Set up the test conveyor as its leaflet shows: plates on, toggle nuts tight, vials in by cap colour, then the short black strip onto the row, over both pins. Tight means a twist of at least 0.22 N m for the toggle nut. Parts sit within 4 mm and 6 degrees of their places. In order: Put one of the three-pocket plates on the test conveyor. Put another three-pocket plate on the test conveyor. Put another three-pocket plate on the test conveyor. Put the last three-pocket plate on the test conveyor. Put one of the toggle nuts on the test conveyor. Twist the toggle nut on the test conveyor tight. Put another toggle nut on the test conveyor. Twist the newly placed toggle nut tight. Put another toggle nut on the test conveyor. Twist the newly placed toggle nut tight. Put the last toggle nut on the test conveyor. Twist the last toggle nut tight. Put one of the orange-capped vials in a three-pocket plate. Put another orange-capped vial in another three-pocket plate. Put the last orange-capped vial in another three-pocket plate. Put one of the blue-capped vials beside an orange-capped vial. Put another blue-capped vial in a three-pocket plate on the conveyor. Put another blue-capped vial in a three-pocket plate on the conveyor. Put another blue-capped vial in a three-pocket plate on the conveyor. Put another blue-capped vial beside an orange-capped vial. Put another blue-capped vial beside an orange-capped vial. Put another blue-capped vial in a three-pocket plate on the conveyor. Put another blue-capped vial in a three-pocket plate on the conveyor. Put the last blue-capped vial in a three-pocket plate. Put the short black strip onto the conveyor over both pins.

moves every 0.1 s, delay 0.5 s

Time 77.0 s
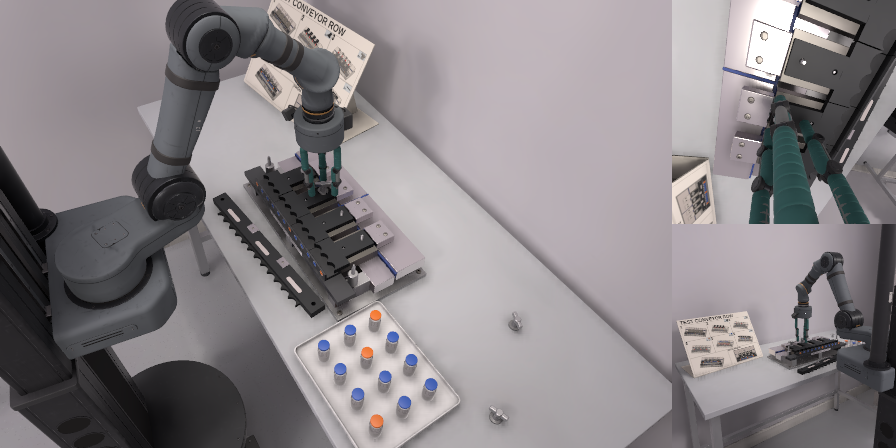C549 R495707457505600500502500400044e451601430

R513500518
R519500511
R520500503
R520500497
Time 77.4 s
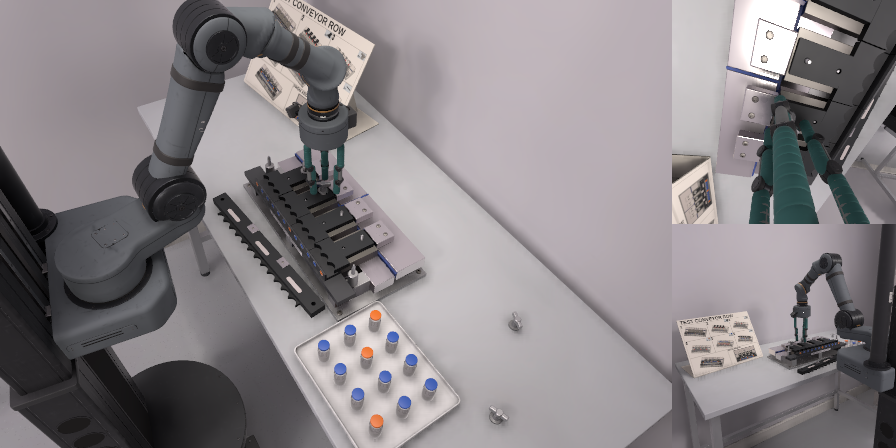C549 R496706460500600500502500400045e455603433

R525500491
R526500485
R503500472
R476500467
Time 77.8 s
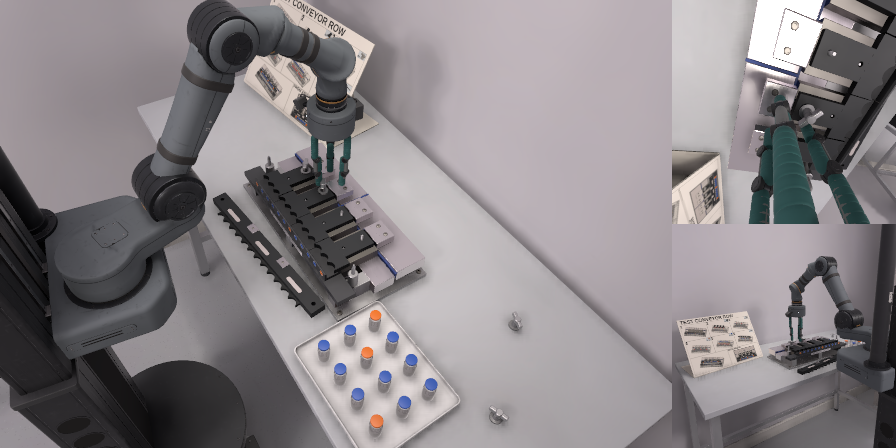C549 R501706466500600500502500400044e460606436

R463499489
R468499516
R483501528
R497501526
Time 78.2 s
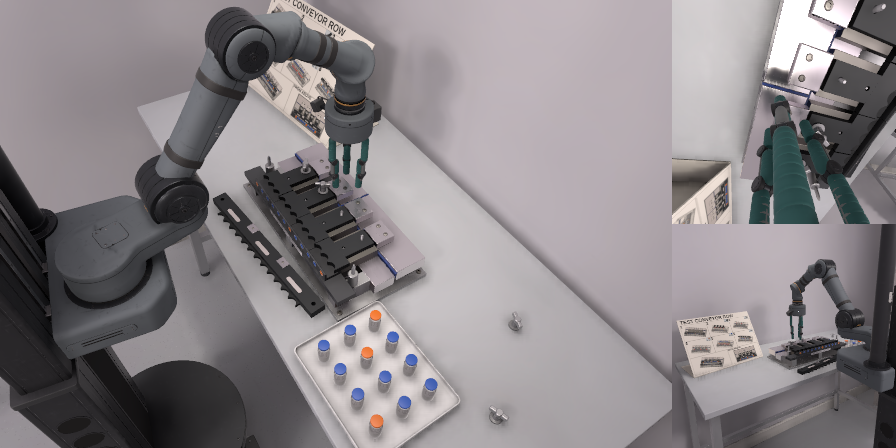C549 R511706461500600500502500400044e464607432

R508500518
R515500512500500501500
R519500505
R521500497
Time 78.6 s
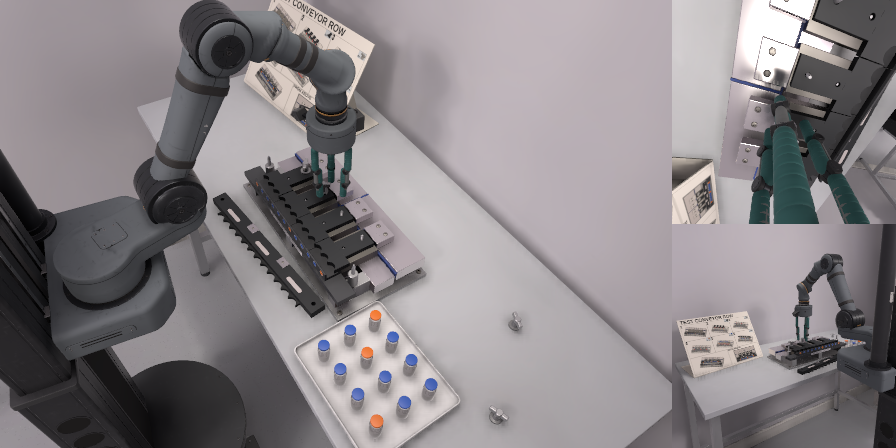C549 R498706460501600501503501400044e455603432

R525500490
R525500484
R503501472
R476500467
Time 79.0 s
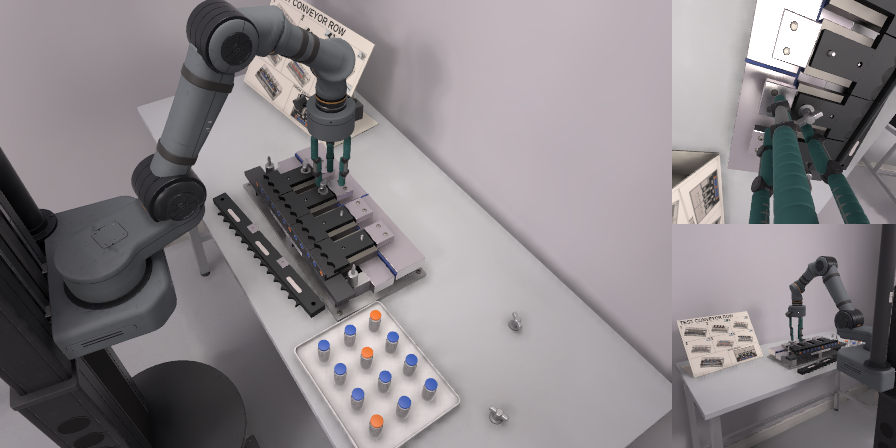C549 R501706466500600499503499400044e460606436

R464498488
R468498516
R483501529
R496502525
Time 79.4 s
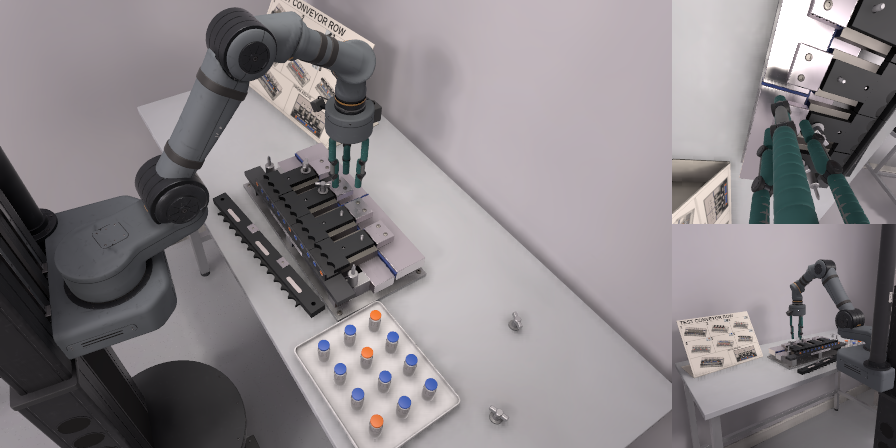C549 R511706461500600500503500400044e464607432

R508501518
R515500512
R519500504
R521500497
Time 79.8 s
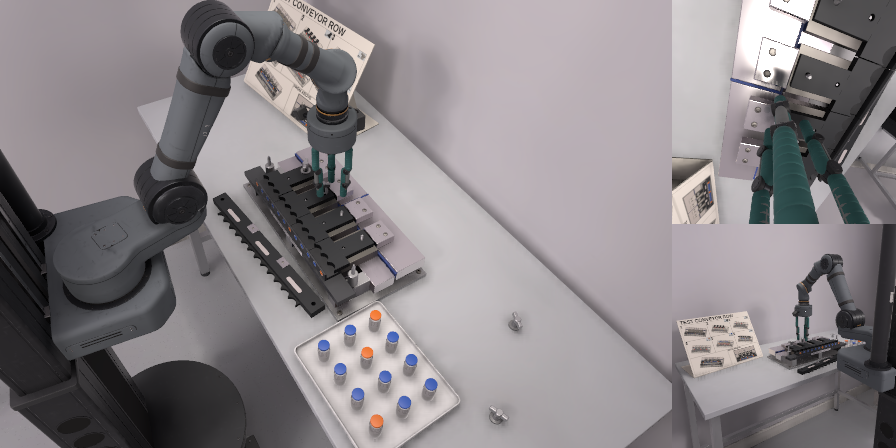C549 R498706460501600500503500400044e456603432

R526500490
R526500484
R503501472
R476500467
